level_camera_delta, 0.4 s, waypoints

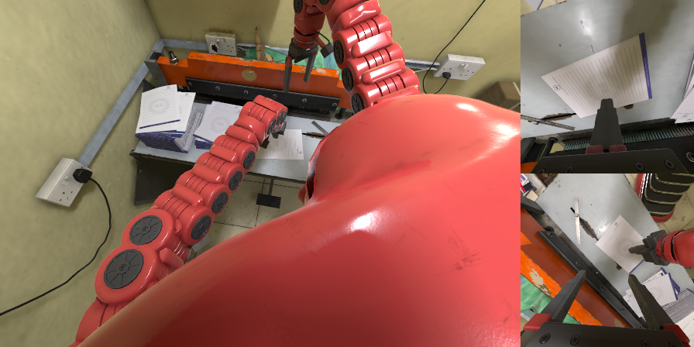R 125 475 576, 0 100 0, -83 0 -56, 80. L 64 668 496, 12 94 33, -95 1 32, 0. Camera 734, 0 90 43, 100 0 0

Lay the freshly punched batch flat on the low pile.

R500500500 L520507505503504501500
